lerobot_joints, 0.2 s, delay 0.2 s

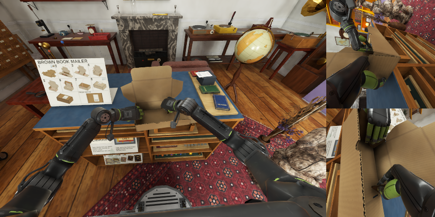R joints 40 27 -48 101 30 -58 -9, 560 -66 880, 43 -11 -89, 55 82 17, 0, tips 9 39 122, 17 49 125, 6 45 62, -10 43 56, -22 42 51. L joints 27 35 -31 104 61 -56 -68, 529 129 869, 61 -4 -79, -3 100 -8, 14, tips 17 -38 124, 22 -67 126, 4 -67 125, -13 -65 121, -27 -66 109. Torso joints 418. Base. Head -4 47. Camera 102 -5 1392, 68 -5 -73, -7 -100 0
{"right_j1.pos": 40.4, "right_j2.pos": 27.1, "right_j3.pos": -48.5, "right_j4.pos": 101.1, "right_j5.pos": 29.8, "right_j6.pos": -58.3, "right_j7.pos": -9.1, "right_grip.pos": 0, "right_thumb_x.pos": 9.1, "right_thumb_y.pos": 39.4, "right_thumb_z.pos": 122.1, "right_index_x.pos": 17.0, "right_index_y.pos": 49.1, "right_index_z.pos": 124.8, "right_middle_x.pos": 6.1, "right_middle_y.pos": 44.5, "right_middle_z.pos": 62.5, "right_ring_x.pos": -10.3, "right_ring_y.pos": 42.8, "right_ring_z.pos": 55.7, "right_little_x.pos": -21.9, "right_little_y.pos": 41.9, "right_little_z.pos": 51.1, "left_j1.pos": 27.0, "left_j2.pos": 34.8, "left_j3.pos": -30.8, "left_j4.pos": 103.5, "left_j5.pos": 61.0, "left_j6.pos": -55.6, "left_j7.pos": -67.9, "left_grip.pos": 15, "left_thumb_x.pos": 17.3, "left_thumb_y.pos": -38.1, "left_thumb_z.pos": 124.3, "left_index_x.pos": 21.6, "left_index_y.pos": -67.2, "left_index_z.pos": 125.6, "left_middle_x.pos": 4.2, "left_middle_y.pos": -67.1, "left_middle_z.pos": 124.8, "left_ring_x.pos": -12.6, "left_ring_y.pos": -64.8, "left_ring_z.pos": 121.5, "left_little_x.pos": -27.3, "left_little_y.pos": -65.6, "left_little_z.pos": 109.5, "t1.pos": 418.4, "forward.pos": 0.0, "left.pos": 0.0, "turn_left.pos": 0.0, "pan.pos": -3.9, "tilt.pos": 46.9}

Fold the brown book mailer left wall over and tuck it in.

{"right_j1.pos": 40.6, "right_j2.pos": 26.8, "right_j3.pos": -48.7, "right_j4.pos": 100.5, "right_j5.pos": 30.1, "right_j6.pos": -58.2, "right_j7.pos": -9.4, "right_grip.pos": 0, "right_thumb_x.pos": 24.1, "right_thumb_y.pos": 78.8, "right_thumb_z.pos": 97.5, "right_index_x.pos": 25.0, "right_index_y.pos": 16.9, "right_index_z.pos": 103.7, "right_middle_x.pos": 6.0, "right_middle_y.pos": 44.5, "right_middle_z.pos": 62.4, "right_ring_x.pos": -10.5, "right_ring_y.pos": 42.7, "right_ring_z.pos": 55.7, "right_little_x.pos": -21.2, "right_little_y.pos": 41.0, "right_little_z.pos": 51.8, "left_j1.pos": 26.3, "left_j2.pos": 34.4, "left_j3.pos": -31.5, "left_j4.pos": 101.6, "left_j5.pos": 61.4, "left_j6.pos": -54.0, "left_j7.pos": -70.2, "left_grip.pos": 0, "left_thumb_x.pos": 15.8, "left_thumb_y.pos": -46.3, "left_thumb_z.pos": 121.5, "left_index_x.pos": 21.4, "left_index_y.pos": -63.9, "left_index_z.pos": 125.1, "left_middle_x.pos": 4.2, "left_middle_y.pos": -66.3, "left_middle_z.pos": 124.8, "left_ring_x.pos": -12.5, "left_ring_y.pos": -63.9, "left_ring_z.pos": 121.2, "left_little_x.pos": -27.4, "left_little_y.pos": -64.5, "left_little_z.pos": 109.5, "t1.pos": 418.3, "forward.pos": 0.0, "left.pos": 0.0, "turn_left.pos": 0.0, "pan.pos": -3.9, "tilt.pos": 46.9}
